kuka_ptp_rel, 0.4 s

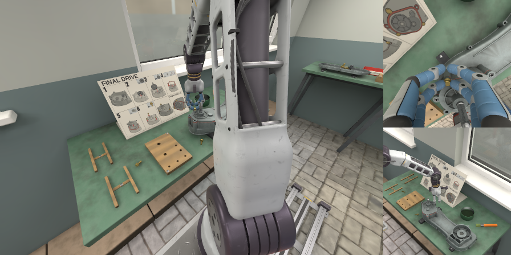R joints 29 23 104 -3 51 100, 774 -269 123, 2 -5 -100, -61 -79 3, 2, tips 18 -10 146, 18 8 145, -18 13 146, -18 -12 146. Torso joints 328. Base. Head -39 40. Camera 303 136 490, 59 -48 -64, -63 -77 0

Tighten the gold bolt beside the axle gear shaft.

PTP_REL {A1 -0.30, A2 -0.06, A3 0.08, A4 -2.28, A5 0.36, A6 19.21}
